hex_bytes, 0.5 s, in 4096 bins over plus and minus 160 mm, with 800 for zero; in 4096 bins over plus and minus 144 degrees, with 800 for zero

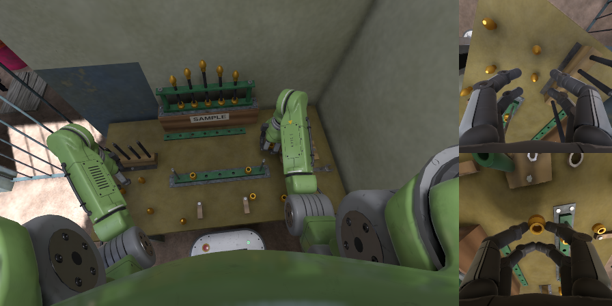R 146 741 393, -14 99 0, -4 -1 -100, 23, tips 18 -17 146, 18 22 146, -18 6 142, -18 -5 142. L -390 711 249, 0 100 0, -57 0 82, 46, tips 18 31 147, 18 -31 147, -18 -30 147, -18 30 147. Base. Camera 840, 0 90 43, 100 0 0

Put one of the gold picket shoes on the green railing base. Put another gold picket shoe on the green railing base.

355A65988800800800EE7800800800800800800800800800800800800803803802800800800A40800800800800800800800800800800800800800800800
